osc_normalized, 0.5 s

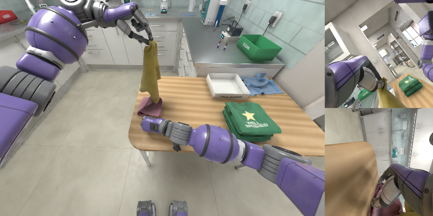R 457 63 826, 76 14 -64, -9 99 10, 32, tips 15 14 125, 16 79 126, 6 43 74, -10 40 66. L 573 49 1166, -6 -68 -73, 6 72 -69, 0, tips 18 -41 123, 16 -57 125, 6 -45 63, -11 -43 56. Base. Head 0 52. Camera 161 0 1310, 62 0 -78, 0 -100 0

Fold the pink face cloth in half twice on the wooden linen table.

[0.000, 0.000, 0.000, 0.000, 0.000, 0.000, 0.33, 0.000, 0.000, 0.000, 0.000, 0.000, 0.000, 0.000, 0.000, 0.000, 0.000, 0.000, 0.000, -0.129, -0.156, -0.059, 0.019, 0.007, -0.013, 1.00, 0.000, 0.000, 0.000, 0.000, 0.000, 0.000, 0.000, 0.000, 0.000, 0.000, 0.000, 0.000, 0.000, 0.000, 0.000, 0.000, 0.000]
